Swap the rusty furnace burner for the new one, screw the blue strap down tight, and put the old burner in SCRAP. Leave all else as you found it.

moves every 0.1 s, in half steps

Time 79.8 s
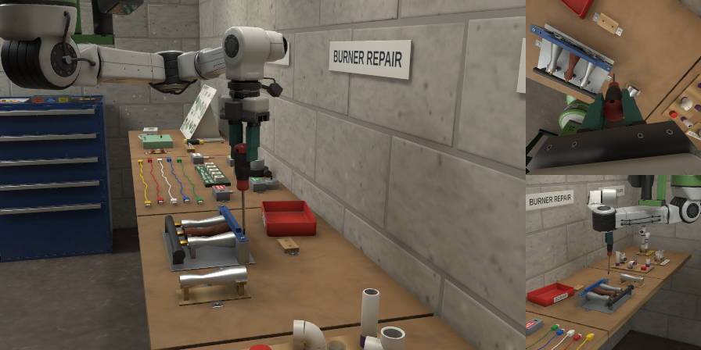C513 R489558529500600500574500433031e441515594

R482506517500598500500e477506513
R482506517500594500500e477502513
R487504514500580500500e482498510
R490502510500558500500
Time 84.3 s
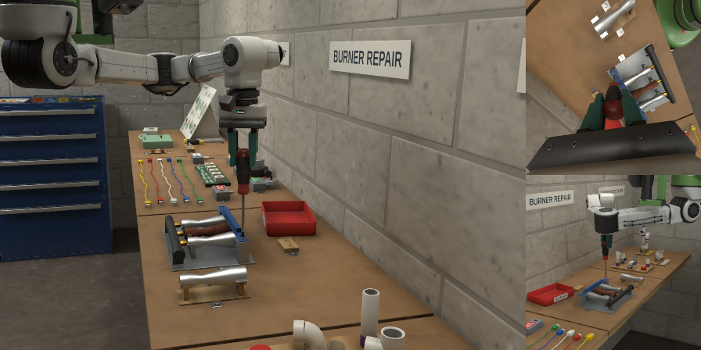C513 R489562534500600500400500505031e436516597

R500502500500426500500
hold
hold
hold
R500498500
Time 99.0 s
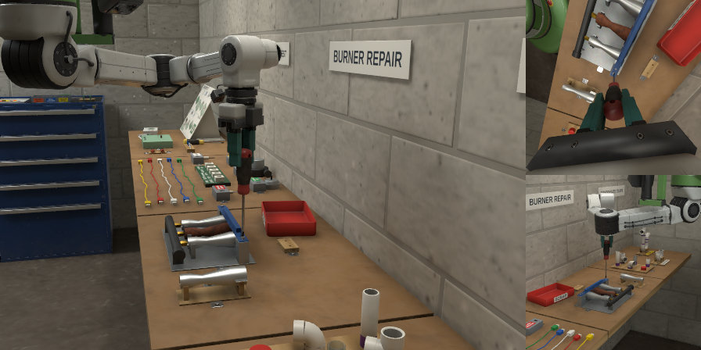C513 R488562535500600500564500577031e435516597

R501504497500376500500
R501504497500376500500e504508495
R501504497500376500500
R502504499500376500500e502498499
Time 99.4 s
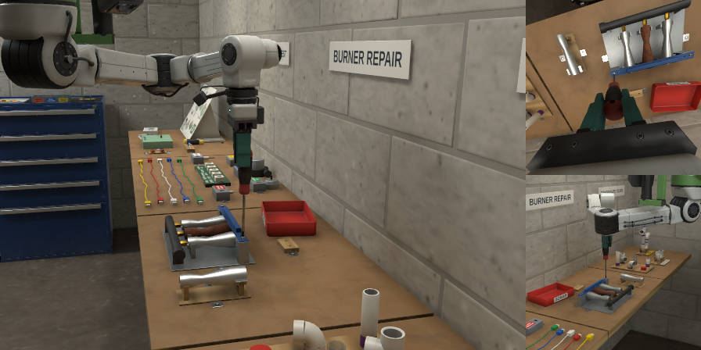C513 R488562534500600500470500595031e436517597

R502504499500376500500e504490498
R502504499500376500500
R502504499500376500500e502504499
R503504501498376501500
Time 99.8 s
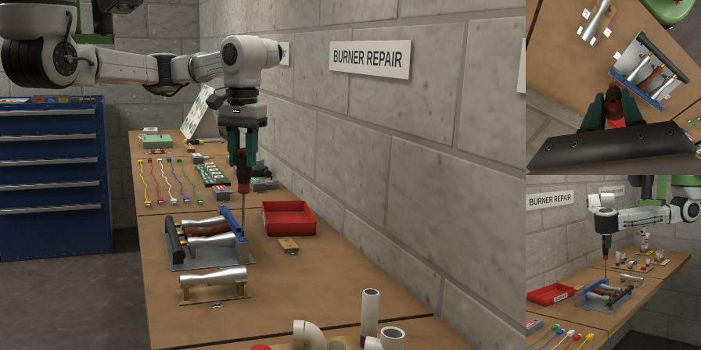C513 R488562534500600500412500547031e436516596

R503504501498384501500
R502504499500426500500
R500504500500470500500
hold
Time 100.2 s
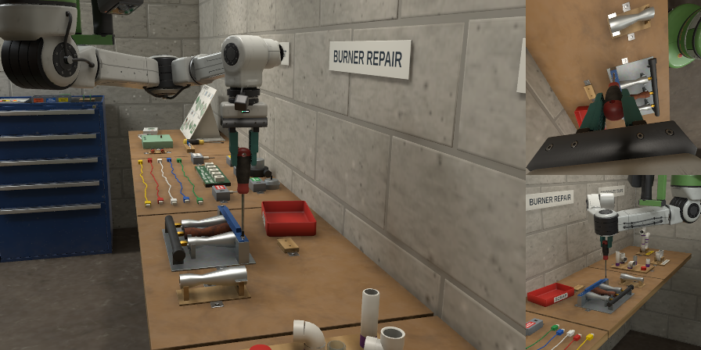C513 R489562534500600500401500483031e437518596

hold
R500500500
R500496500500508500500
R499494498500548500500e499488503
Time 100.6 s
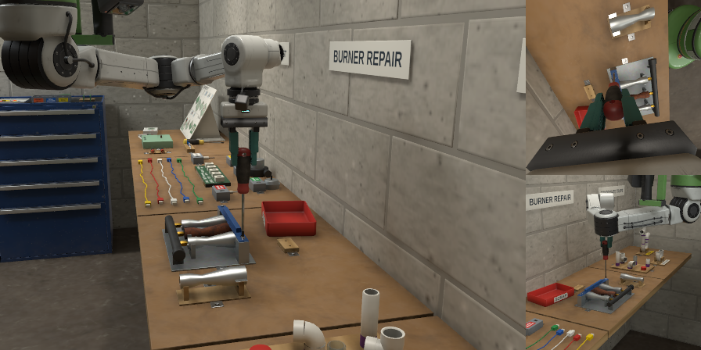C513 R489562534500600500401500485031e436518596

R496496497500594500500
R497498499500616500500e497486504
R497500499500620500500e498502501
R497498499500622500500
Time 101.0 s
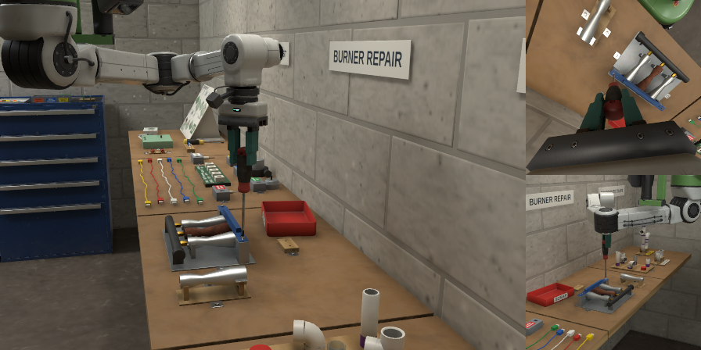C513 R489561534500600500418500557031e436516596

R497498499500622500500
R496498502500620500500
R497500504500620500500e494492506
R499500503500622500500
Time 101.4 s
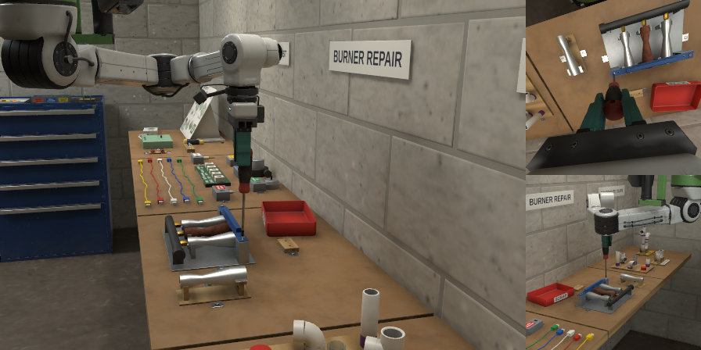C513 R488562534500600500493500600031e436516597

R499498503500622500500e498506501
R498498501500622500500
R499500503500622500500
R501500502500622500500e497490504
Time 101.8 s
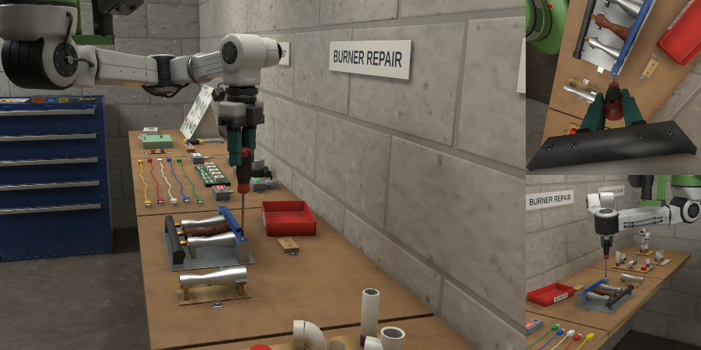C513 R488561535499600500565500576031e436517597

R501500502499620498500
R501498502499620498500e499506498
R503498501500622500500
R503498501502622499500
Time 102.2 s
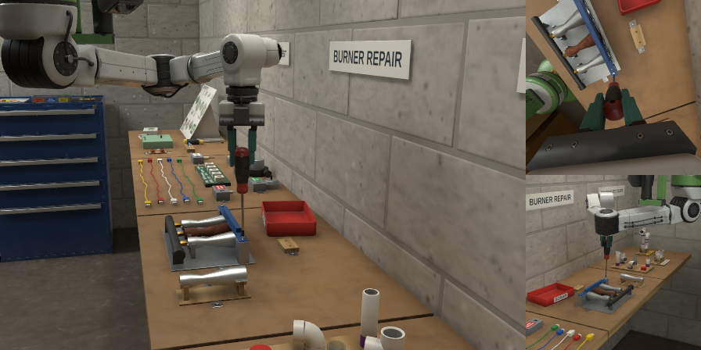C513 R488561535500600500599500486031e435517597

R503500501502622499500
R502498499500622500500e501488502
R502500499500622500500e502502499
R502498499499620498500
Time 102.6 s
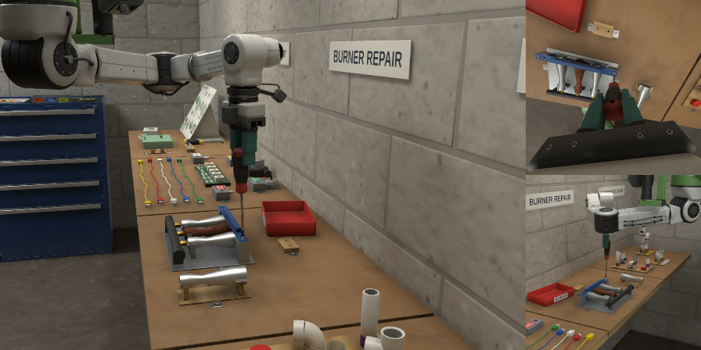C513 R489561535500600501552500414031e436516597

R502500499498612501500
R499504498500572500500
R499508498500520500500
R500506500500456500500e496494505
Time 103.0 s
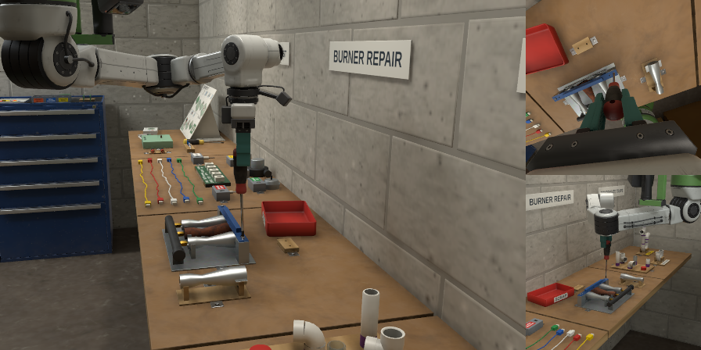C513 R489562535500600500502500400031e436517596

R499506503500406500500e498490501
R498504501500382500500
R498504501500376500500e496504502
R498504501500376500500
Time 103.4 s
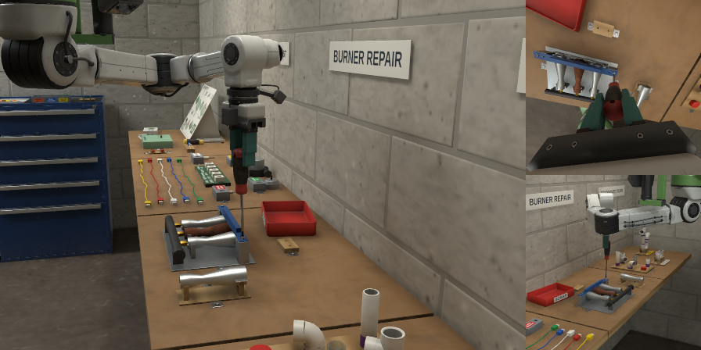C513 R489562535500600500562500421031e435516597

R497504499500376500500e498496501
R497504499500376500500
R497504499500376500500e496500502
R499504498500376500500
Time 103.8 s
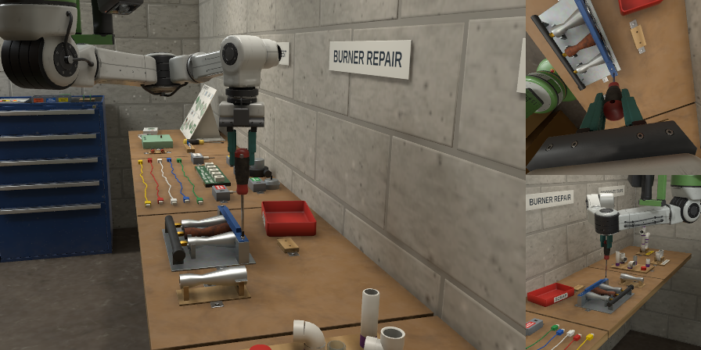C513 R488562535500600499600500510031e435516597

R498504496500376500500
R498504496502378499500e502500499
R500504496500378500500e504490498
R501504497500376500500
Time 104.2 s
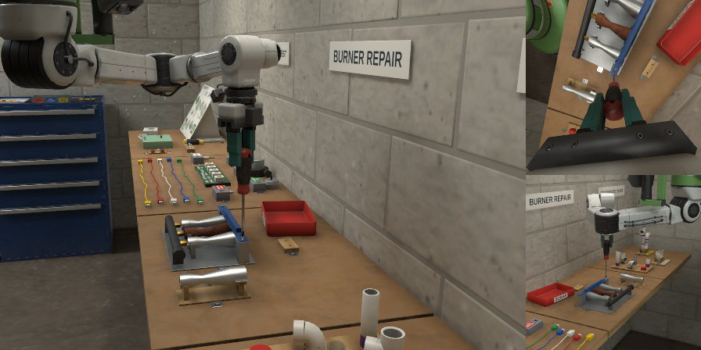C513 R488562535500600500556500583031e435516597

R501504497500376500500e502504499
R501504497500376500500
R502504499500376500500e502502499
R504504498500376500500e504496498
